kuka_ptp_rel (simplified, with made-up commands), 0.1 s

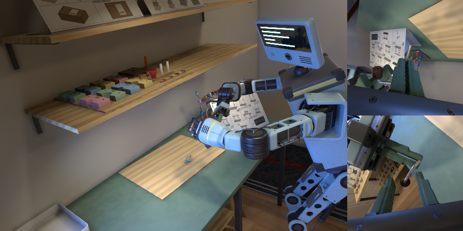R joints 100 19 -74 100 -101 49 54, 500 119 279, 18 79 -59, 48 -59 -65, 36. L joints 112 47 -93 86 141 -63 122, 535 143 248, -11 -80 -59, 97 3 -23, 3. Torso joints 443. Base. Camera 288 1367 916, 31 -86 -40, -95 -28 -12

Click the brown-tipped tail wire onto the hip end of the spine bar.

R: PTP_REL {A1 0.01, A2 -0.06, A3 -0.03, A4 -0.06, A5 0.00, A6 0.00, A7 -0.01}
R: GRIP(0.0)
L: GRIP(0.0)
